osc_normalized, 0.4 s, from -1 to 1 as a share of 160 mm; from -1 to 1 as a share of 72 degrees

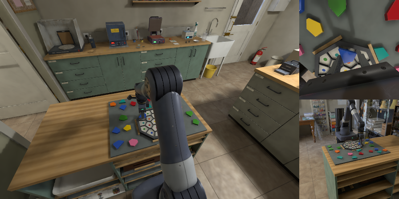R 553 17 915, -1 0 -100, 97 -23 -1, 48. Base. Camera 22 129 1532, 71 -22 -66, -29 -96 0

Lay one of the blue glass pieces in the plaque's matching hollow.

[0.014, 0.011, -0.029, -0.002, -0.003, 0.007, 0.19, 0.000, 0.000, 0.000]
